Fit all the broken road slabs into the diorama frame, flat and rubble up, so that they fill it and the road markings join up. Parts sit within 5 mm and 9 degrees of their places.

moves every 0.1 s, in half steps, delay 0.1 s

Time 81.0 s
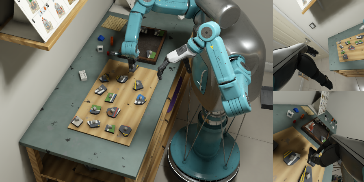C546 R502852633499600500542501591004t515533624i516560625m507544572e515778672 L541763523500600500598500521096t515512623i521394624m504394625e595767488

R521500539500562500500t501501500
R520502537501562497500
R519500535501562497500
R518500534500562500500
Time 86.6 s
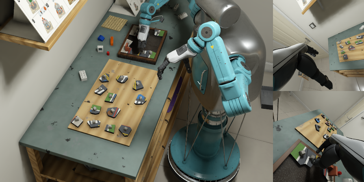C546 R516861681500600500465500406013t515527624i515566625m507544574e576799748 L541763523500600500598500521096t515512623i521394624m504394625e595767488

R502460499
R502478499
hold
hold
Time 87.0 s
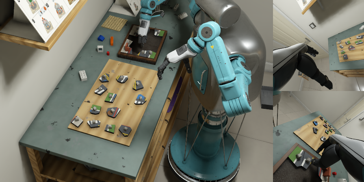C546 R516855680500600500465500406013t515527624i515567625m507544574e577800749 L541763523500600500598500521096t515512623i521394624m504394625e595767488

R498500501
hold
B503505500
B508513500
B513522499
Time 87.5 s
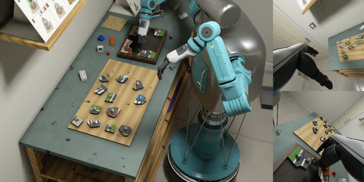C546 R515855678500600499465499406013t515527624i515567625m507544574e576799746 L541763521500600500598500521096t515512623i521394624m504394625e594767485

B518531499
B523539499
B527545499
B530549498
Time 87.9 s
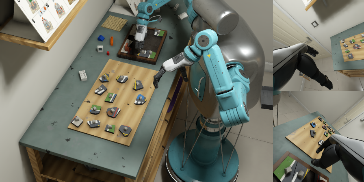C546 R510855663500600499465500406013t515527624i515567625m507544574e570799728 L535763505500600500598500521096t515512623i521394624m504394625e588767467

B531553498
B532555498
B533555498
B533554499
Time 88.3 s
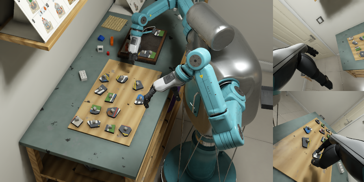C546 R501855637500600500464500407013t515527624i515567625m507544574e561799701 L525763479500600500598500520096t515512623i521394624m504394625e578767440

B531552499
B528548498
B525542498
B521535499
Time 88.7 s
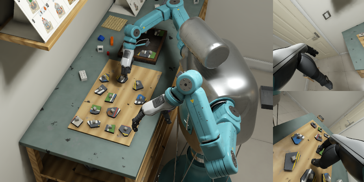C546 R493855612500600500464500407013t515527624i515567625m507544574e554799677 L516763454500600500598500520096t515512623i521394624m504394625e569767416

B517528500
R501500502 B512520500
B506510499
hold
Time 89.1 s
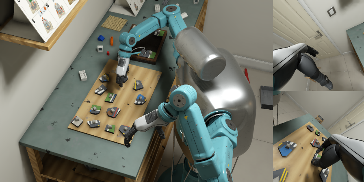C546 R488855600501600500464500407013t515527624i515567625m507544574e550799667 L511763441500600500598499519096t515512623i521394624m504394625e565767406

hold
hold
hold
hold
